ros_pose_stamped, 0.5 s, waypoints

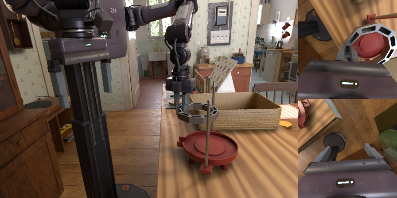R 392 -352 337, 0 0 -100, 0 -100 0, 110. L 442 40 174, 0 0 -100, 100 -1 0, 18. Base. Camera 733 -606 447, -54 78 -31, 83 55 -6
right_pose: {position: {x: 0.3925, y: -0.3518, z: 0.3372}, orientation: {x: 1.000, y: 0.000, z: -0.001, w: 0.000}}
right_gripper: {position: 0.1100}
left_pose: {position: {x: 0.4424, y: 0.0398, z: 0.1743}, orientation: {x: -0.711, y: -0.703, z: 0.002, w: 0.000}}
left_gripper: {position: 0.0180}
base: {forward: 0.0000, left: 0.0000, turn_left: 0.000}

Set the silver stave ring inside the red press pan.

right_pose: {position: {x: 0.3926, y: -0.3516, z: 0.3371}, orientation: {x: 1.000, y: 0.000, z: -0.002, w: 0.001}}
left_pose: {position: {x: 0.4980, y: 0.0311, z: 0.1004}, orientation: {x: -0.744, y: -0.669, z: -0.004, w: -0.003}}
left_gripper: {position: 0.0005}
